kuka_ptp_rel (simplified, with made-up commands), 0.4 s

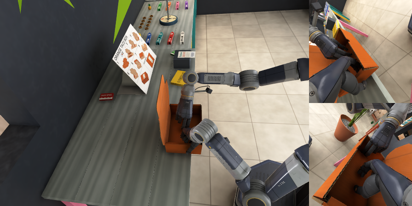R joints -5 67 -35 40 68 -83 -84, 599 62 20, 20 8 -98, -31 95 1, 34, tips 15 23 124, 23 75 126, 6 70 125, -10 40 66, -22 39 60. L joints 34 43 -39 95 42 -98 -61, 531 206 33, 29 32 -90, -30 93 24, 32, tips 16 -27 123, 24 -75 125, 6 -73 124, -10 -41 62, -21 -40 57. Torso joints 447. Base. Camera 354 710 874, 37 -60 -70, -90 -42 -12

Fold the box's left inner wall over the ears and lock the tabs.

R: PTP_REL {A1 0.04, A2 -0.03, A3 0.00, A4 0.08, A5 0.00, A6 -0.03, A7 0.01}
R: GRIP(40.8)
R: SET_index({index_x 1.0, index_y -3.9, index_z 0.9})
L: GRIP(13.5)
L: SET_thumb({thumb_x 0.2, thumb_y -4.4, thumb_z 0.4})
L: SET_index({index_x 0.0, index_y 1.1, index_z -0.5})
L: SET_middle({middle_x 0.0, middle_y 3.2, middle_z 0.0})
